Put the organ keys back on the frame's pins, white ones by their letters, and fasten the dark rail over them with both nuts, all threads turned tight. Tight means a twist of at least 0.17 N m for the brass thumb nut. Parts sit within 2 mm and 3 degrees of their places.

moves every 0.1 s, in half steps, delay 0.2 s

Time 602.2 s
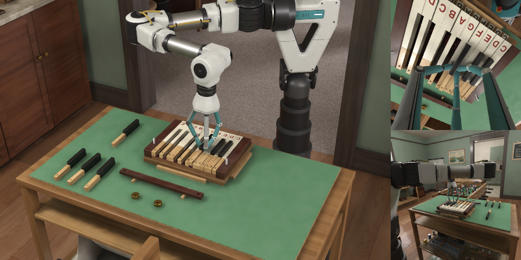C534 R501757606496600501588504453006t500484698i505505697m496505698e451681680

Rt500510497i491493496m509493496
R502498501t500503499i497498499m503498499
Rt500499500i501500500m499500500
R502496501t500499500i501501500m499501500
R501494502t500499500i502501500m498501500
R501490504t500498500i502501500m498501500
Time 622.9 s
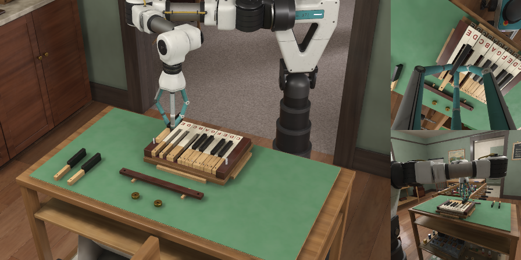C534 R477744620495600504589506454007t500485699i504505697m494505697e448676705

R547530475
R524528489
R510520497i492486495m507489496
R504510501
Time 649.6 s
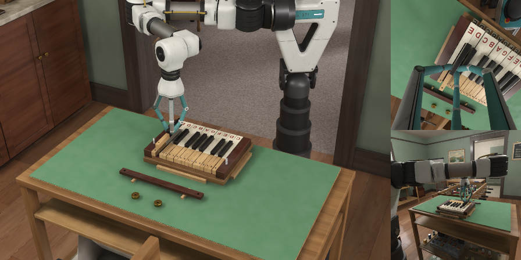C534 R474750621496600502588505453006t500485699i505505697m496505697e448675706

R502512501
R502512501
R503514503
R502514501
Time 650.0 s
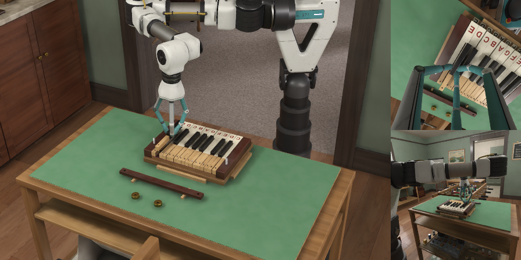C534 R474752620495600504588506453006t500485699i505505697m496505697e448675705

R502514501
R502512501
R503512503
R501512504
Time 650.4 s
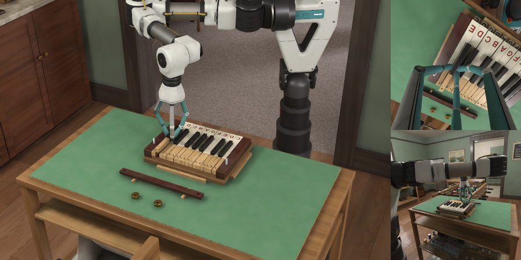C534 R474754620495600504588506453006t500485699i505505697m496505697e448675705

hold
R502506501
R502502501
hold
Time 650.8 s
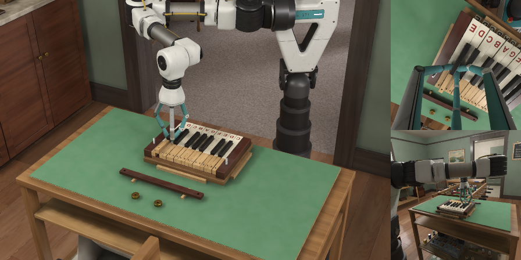C534 R474756620495600504588506453006t500485698i505505697m496505697e448675705

hold
R502498501t500509497i492494497m507494497
R502496501t500501500i499499500m501499500
Rt500499500i501500500m499500500
R502494501t500499500i501501500m499501500
R502492501t500499500i502501500m498501500
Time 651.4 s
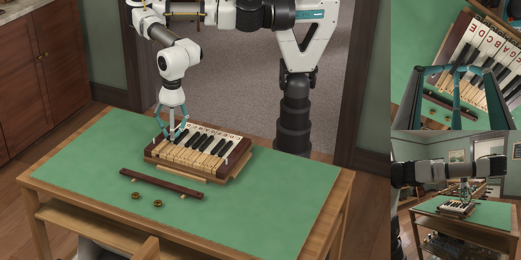C534 R474757620495600503588506453007t500484699i505505697m496505697e448675704

R502490501t500498500i502501500m498501500
R503484503t500497500i503502500m497501500
R503478503i502501500
R501476504t500501500
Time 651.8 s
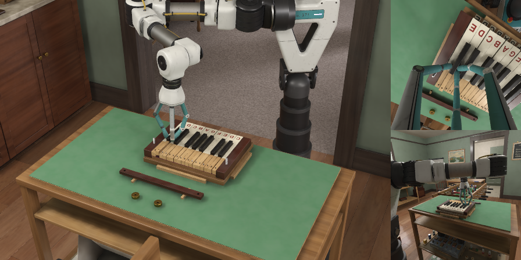C534 R474756620495600504588506453012t500481699i507507697m493507697e448675704

R501476502i502501500m498501500
R501480502t500501500i506502501m494502501
R502486501t500499500i507502501m493502501
Ri506501501m494502501
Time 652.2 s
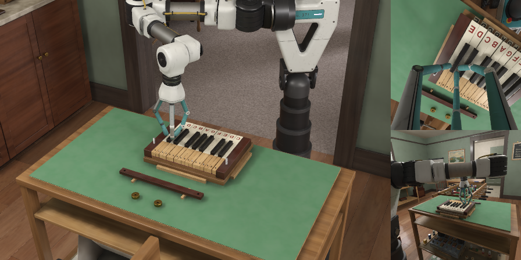C534 R474753620495600504588506453016t500481699i509508697m491508697e448675705

R502494501i503501501m497501501
Rm498501501
Rm499500501
hold
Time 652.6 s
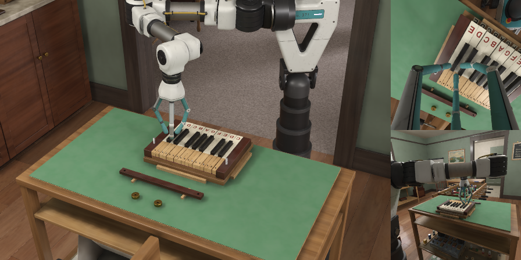C534 R474752620495600503588506453027t500480699i517510699m483510699e448675705

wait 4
R501498502
hold
hold
R501486496500492500500t500494501i506503501m495503500
R500478485500484500500t500490501i509505501m491505500
R498476471500470500500t500491500i508504500
R496482459500462500500
R496488453500454500500
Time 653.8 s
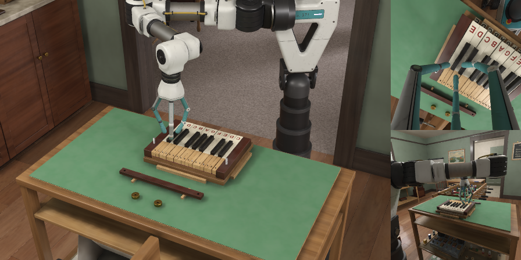C534 R474750620495600503589506455039t500474700i522513700m478513700e448675704

R493492450500452500500
R495494449500450500500
R495496449500450500500
R495498449500450500500
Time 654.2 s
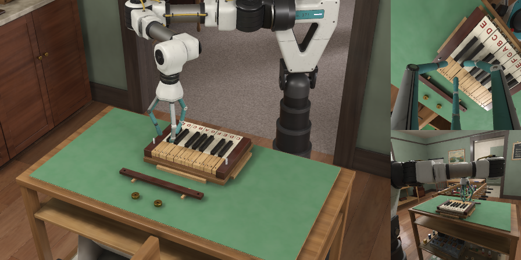C534 R473748613494600502597506476048t500469699i526515699m474515700e448677698

R492498448500452500500
R492498448500452500500
R492496448499450498500
R493496450499450498500
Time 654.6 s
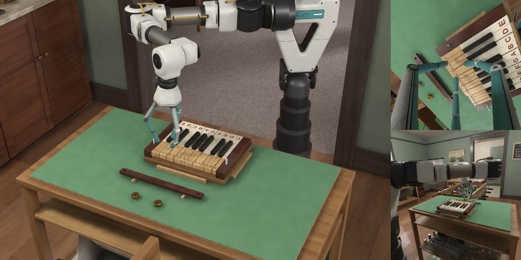C534 R471748604494600501600506502048t500469699i526515699m474515700e449678691

R493496450498450499500
R493496450498450501500
R495496449498450501500
R495498449500450500500
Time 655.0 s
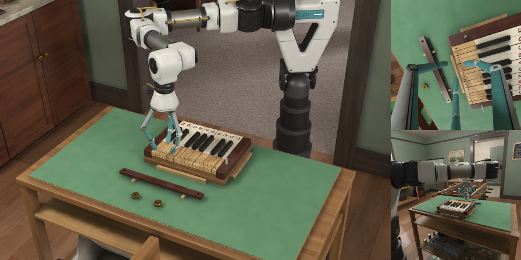C534 R470748596495600500596504529048t500469699i526515699m474515700e450680685

R493500450500452500500
R493502450500452500500
R493504450498452501500
R494512452498450501500e511506461
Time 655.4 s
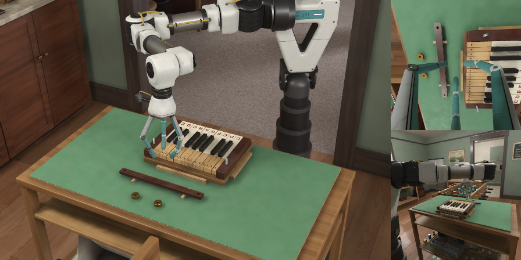C534 R469748588496600499585504553048t500469699i526515699m474515700e451682678

R495518456498450499500
R495528464498450499500
R496536472498452499500
R497544484500462500500
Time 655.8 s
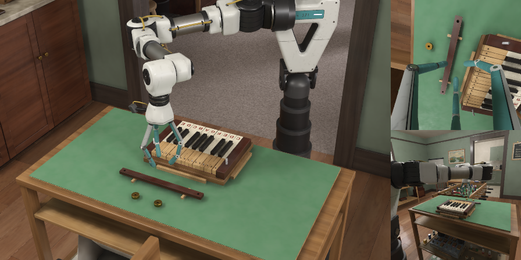C534 R467750580497600498568504573048t500469699i526515699m474515700e453683672

R500546492500474500500
R501536498
R502522501498492501500
hold
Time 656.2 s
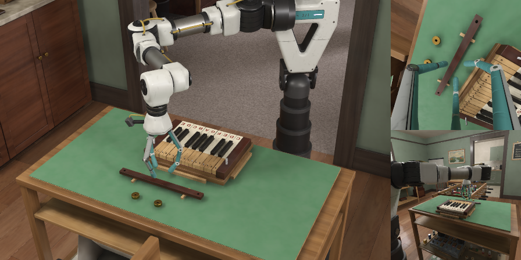C534 R467757576498600497550503587048t500469699i526515699m474515700e454685669

R503502503
hold
hold
hold
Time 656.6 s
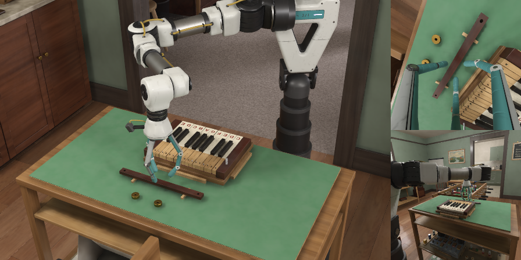C534 R467760576498600496547504588048t500469699i526515699m474515700e454686670

hold
R504516501
R506532500m501499500
R506540500t500505499i494497499m506496498
R504534501t500502500i498499500m502499500
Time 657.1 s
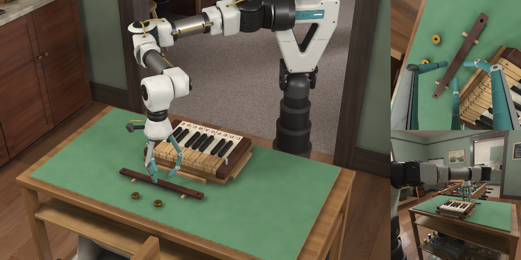C534 R467761575498600496547504588048t500469699i526515699m474515700e454686670

R504524501t500504500i496498500m504498500
R503514503t500503501i497499501
Rt500499500i500500501m501500500
Rt500505499i493496498m507496498
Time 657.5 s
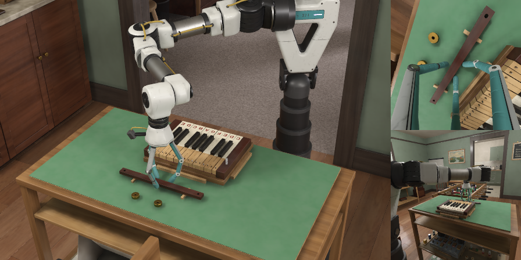C534 R467767575498600496547504588041t500473699i523513699m477513699e454687669

Rt500502500i499499500m501500500
Rt500505499i494497498m504497499
Rt500509497i489493496m510494497
Rt500516495i480488493m519489493
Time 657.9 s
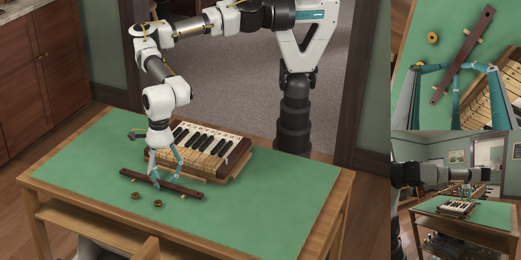C534 R467768575498600496547504588030t500477699i518511699m482511698e454687669

Rt500515496
Rt500516496i487489495m512490495
Rt500517495i493490496m506490497
hold
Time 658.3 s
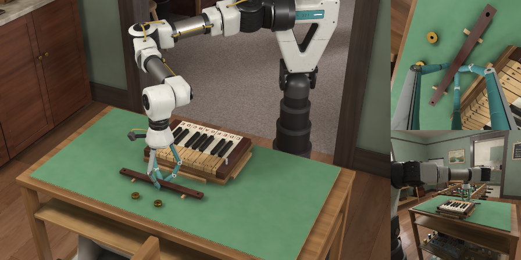C534 R467768575498600496547504588015t500479698i505508696m494508695e454687669

Ri494489496
hold
hold
R502474501
R503448503i495488496m505489497
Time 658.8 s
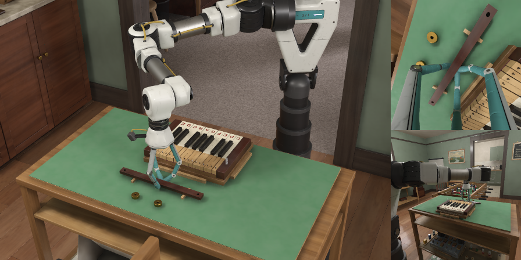C534 R467768575498600496547504588014t500479698i505508696m494508695e454687669

R509412510
R519390521499500502500
R537388545
R557404570497500503500
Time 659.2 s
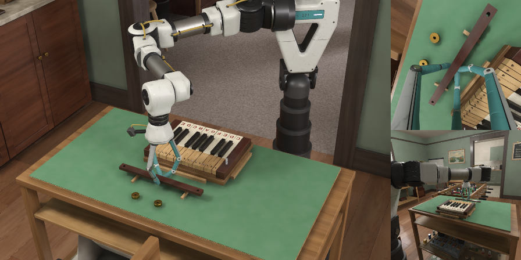C534 R467762576498600496547504588014t500479698i505508696m494508696e454686670

R577434596i496487497m504488497
R587464607496498501500
R590484609
R582496598
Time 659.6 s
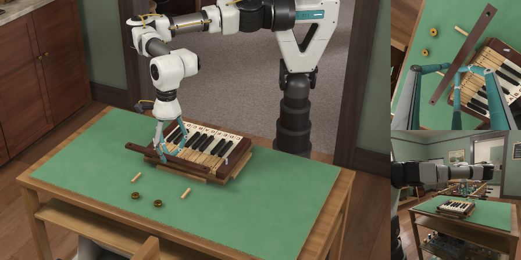C534 R474747584496600494547507588014t500478698i505508696m494508696e452682676

R563508575500500500500
R540518550
R523520527
R510516514i496487496m503488497
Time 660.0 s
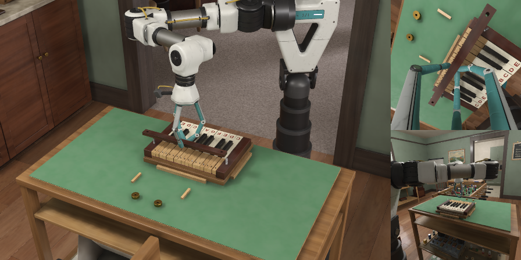C534 R487746599496600493546508588014t500478698i506508696m494508696e449680686

hold
R503504503
hold
Ri497487497m502488498
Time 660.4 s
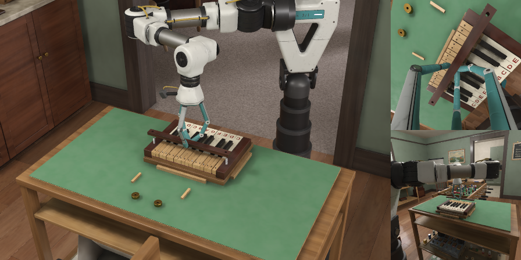C534 R489749602496600493546508588014t500478698i506507696m494507696e449680688

hold
hold
R503500503498500501500
R505504503494500502500i498486497
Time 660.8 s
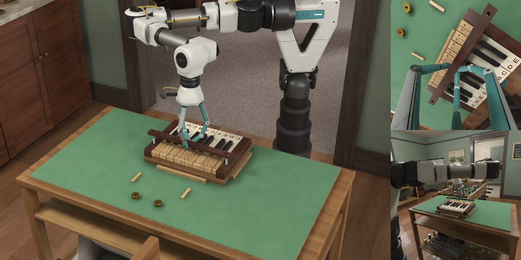C534 R489749602496600493546508588014t500478698i506507696m494507696e449680688

R507508504492500502500
R507510504
R505512503t500517495i491491495m508492495
R502512501
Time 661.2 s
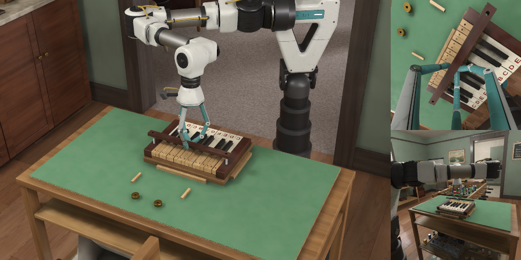C534 R490750602495600491546510588014t500478699i506507696m494507696e449679689

R502512501
R503512503
R503512503
R503514503
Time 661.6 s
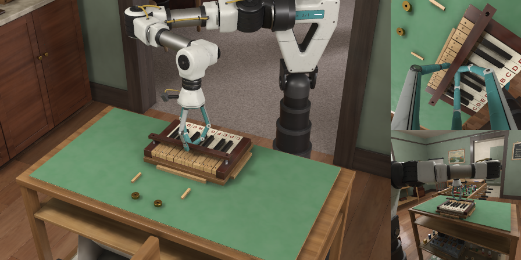C534 R490752602495599490546511588014t500478698i505508696m495508695e449680690

R501514502
R501514502
R501510502
R502506501
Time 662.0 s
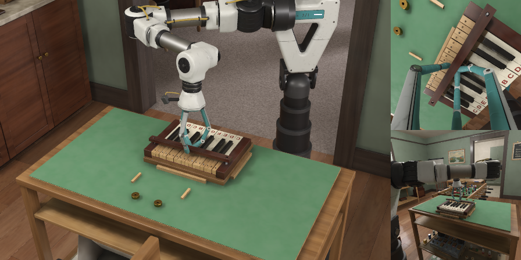C534 R490755602495599490546511588014t500478698i505508696m495508695e449680690

hold
hold
hold
Rt500514496i493492496m506492497
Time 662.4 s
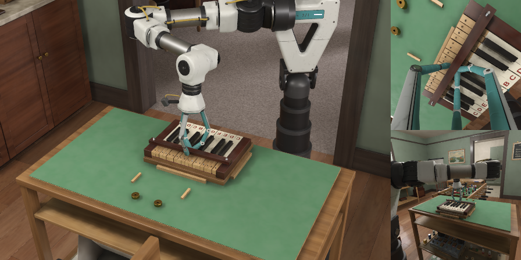C534 R490756602495599490546511588014t500478698i505508696m495508695e449680690

Rt500506499i497497499m503497499
Rt500499500i501500500m499500500
Rt500499500i501500500m499500500
Rt500499500i502500500m498500500
Rt500499500i502501500m498501500
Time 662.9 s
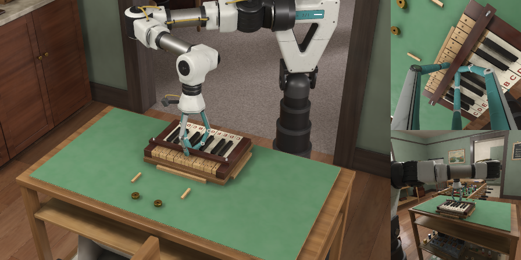C534 R490757602495599490546511588017t500476699i506509696m494509696e449680690

Rt500497500i503502500m497502500
hold
Ri506502501m494502501
Rt500501500i509502502m492502502
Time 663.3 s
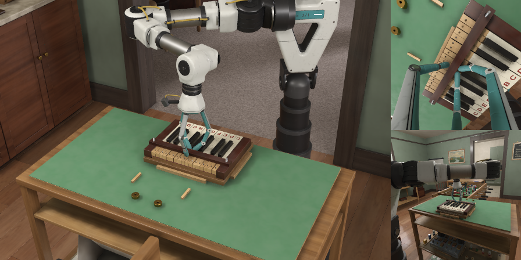C534 R490756602495599490546511588023t500474699i508510696m491510696e449680690

Rt500502500
R502494501t500502500i508503502m493502502
R502490499i507504502m494503502
R502480499t500501500m494504502
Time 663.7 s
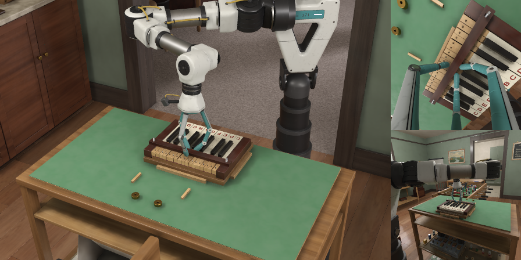C534 R490756602495599490546511588027t500474699i514510697m487510697e449680689

R501470502i504504501
R501470504
R501476504i500501500
R502484501t500499500i500499500m499499500
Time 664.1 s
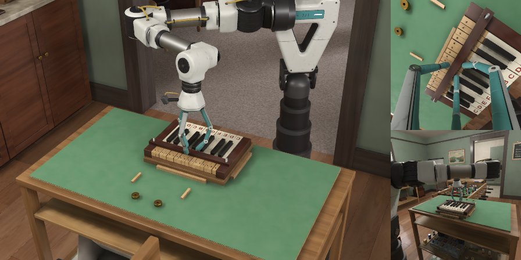C534 R490754602495599490546511588036t500476699i521514699m480514699e449680689

Ri501498500
Ri501499501m498499501
hold
hold
